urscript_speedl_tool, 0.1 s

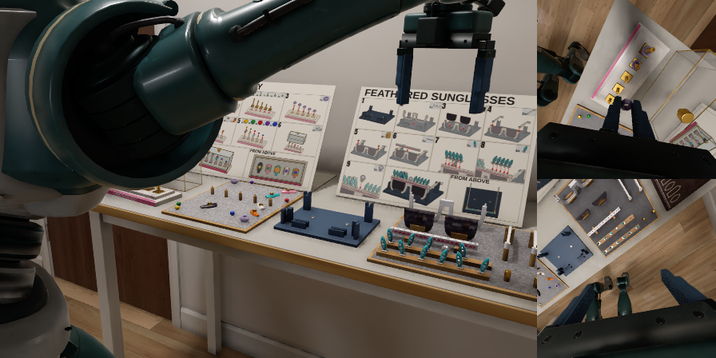R 247 80 680, 0 100 0, 61 0 -79, 110. L -306 257 1128, 0 100 0, 20 0 98, 19. Base. Camera 376, 0 28 96, 100 -1 0

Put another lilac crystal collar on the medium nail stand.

speedl(in_tool([0.000, 0.000, 0.000, 0.00, 0.00, 0.00]), a=5) # right
rq_move(0) # right
speedl(in_tool([0.045, -0.010, 0.097, 0.00, 0.00, 0.00]), a=5) # left
rq_move(230) # left
set_base([0.000, 0.000, 0.00])
